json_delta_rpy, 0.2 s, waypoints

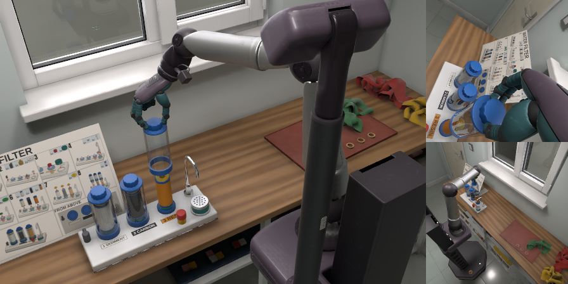R 473 264 1163, -1 -2 -100, 27 96 -2, 35, tips 15 21 125, 23 70 126, 7 71 125, -10 43 56, -22 41 51. Base. Camera -507 595 1868, 70 -37 -61, -49 -87 -4

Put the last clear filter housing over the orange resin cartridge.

{"arm": {"position": {"x": 0.2, "y": -0.5, "z": -3.0}, "rotation": {"roll": 0.2, "pitch": 0.2, "yaw": 0.0}, "grip": 0.21, "thumb": {"thumb_x": 0.9, "thumb_y": 11.5, "thumb_z": -1.8}, "index": {"index_x": -0.7, "index_y": -5.9, "index_z": -1.2}, "middle": {"middle_x": -0.1, "middle_y": -4.8, "middle_z": -1.1}, "ring": {"ring_x": -0.1, "ring_y": 0.3, "ring_z": -0.2}, "little": {"little_x": 0.4, "little_y": 0.0, "little_z": 0.0}}, "base": {"forward": 0.0, "left": -0.1, "turn_left": 0.0}}
